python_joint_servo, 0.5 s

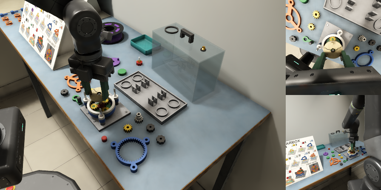R joints -9 24 108 0 48 -43, 429 -8 102, 0 0 -100, 78 -62 0, 48. Torso joints 458. Base. Camera 407 -542 567, 22 70 -68, 95 -31 -1
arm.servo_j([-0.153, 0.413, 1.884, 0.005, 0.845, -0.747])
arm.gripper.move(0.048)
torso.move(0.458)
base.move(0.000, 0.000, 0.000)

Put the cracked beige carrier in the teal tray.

arm.servo_j([-0.153, 0.388, 1.867, 0.005, 0.890, -0.747])
arm.gripper.move(0.038)
